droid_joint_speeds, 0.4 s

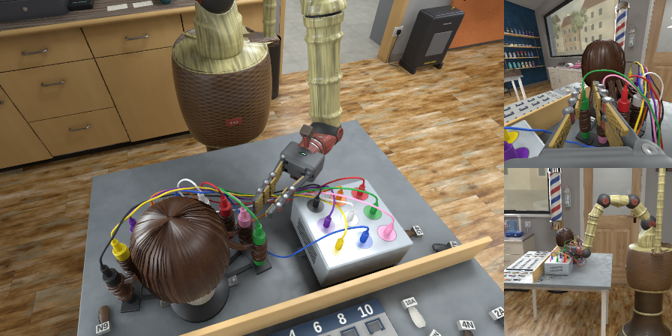R joints -22 40 37 89 -108 85 -13, 692 -15 169, 66 -75 0, -75 -66 0, 22. Torso joints 232. Base. Camera 1037 -115 674, -66 14 -74, 23 97 -2

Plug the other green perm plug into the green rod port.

[0.03, -0.10, 0.06, 0.13, 0.01, -0.02, 0.11, 0.83, 0.000, 0.000, 0.000, 0.000]
